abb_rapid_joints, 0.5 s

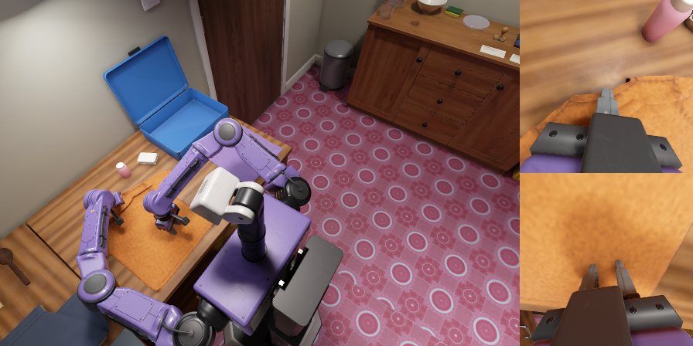R joints 116 10 60 98 -44 -76 76, 437 20 14, 0 0 -100, 36 -93 0, 33. L joints 94 19 75 59 -69 -62 29, 713 77 21, 41 -23 -88, -49 -87 0, 0. Torso joints 607. Base. Camera -128 196 1085, 33 -45 -83, -83 -56 -3
T_ROB_R: MoveAbsJ [116.4,9.9,60.3,98.3,-43.8,-75.6,76.1], vmax, fine, tool0;
T_ROB_R: g_MoveTo 32.8;
T_ROB_L: MoveAbsJ [94.3,18.6,74.7,59.3,-68.7,-61.7,29.3], vmax, fine, tool0;
T_ROB_L: g_MoveTo 0.0;
Set_torso [606.6];
Set_base [0.0,0.0,0.0];

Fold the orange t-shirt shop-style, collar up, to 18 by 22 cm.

T_ROB_R: MoveAbsJ [116.3,9.8,60.3,98.2,-43.8,-75.6,76.0], vmax, fine, tool0;
T_ROB_L: MoveAbsJ [93.6,17.1,75.2,56.3,-67.9,-61.9,27.6], vmax, fine, tool0;
Set_base [0.1,0.0,0.0];
